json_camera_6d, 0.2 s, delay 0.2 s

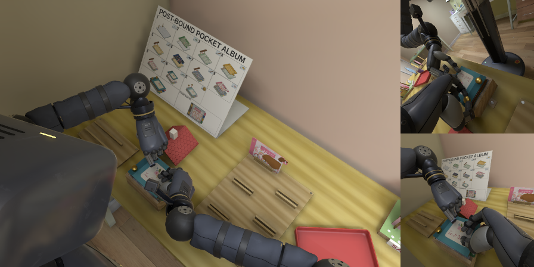R -109 132 905, -60 10 79, 54 -68 50, 8, tips 15 35 124, 23 58 126, 7 58 126, -10 40 66, -21 39 60. L -149 73 975, -2 59 81, -36 -75 55, 4, tips 18 -33 106, 18 -60 108, 6 -45 63, -10 -43 56, -22 -42 51. Base. Camera 896, 2 -60 -80
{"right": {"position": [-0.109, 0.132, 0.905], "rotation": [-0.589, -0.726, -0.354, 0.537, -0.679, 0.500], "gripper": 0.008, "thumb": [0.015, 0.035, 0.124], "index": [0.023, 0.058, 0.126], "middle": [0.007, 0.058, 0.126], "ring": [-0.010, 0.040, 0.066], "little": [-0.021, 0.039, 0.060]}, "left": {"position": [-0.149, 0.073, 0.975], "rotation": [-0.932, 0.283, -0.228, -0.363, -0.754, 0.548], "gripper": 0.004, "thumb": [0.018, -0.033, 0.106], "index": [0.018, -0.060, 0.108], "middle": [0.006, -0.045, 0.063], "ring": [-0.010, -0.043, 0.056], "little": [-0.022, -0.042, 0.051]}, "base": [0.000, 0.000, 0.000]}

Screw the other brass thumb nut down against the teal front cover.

{"right": {"position": [-0.109, 0.135, 0.908], "rotation": [-0.586, -0.732, -0.347, 0.539, -0.672, 0.508], "gripper": 0.009, "thumb": [0.015, 0.035, 0.124], "index": [0.023, 0.058, 0.125], "middle": [0.006, 0.061, 0.126], "ring": [-0.010, 0.040, 0.067], "little": [-0.021, 0.039, 0.060]}, "left": {"position": [-0.148, 0.073, 0.975], "rotation": [-0.979, 0.149, -0.143, -0.204, -0.788, 0.580], "gripper": 0.008, "thumb": [0.018, -0.029, 0.107], "index": [0.018, -0.063, 0.108], "middle": [0.006, -0.044, 0.063], "ring": [-0.010, -0.042, 0.056], "little": [-0.022, -0.041, 0.052]}, "base": [0.000, 0.000, 0.000]}
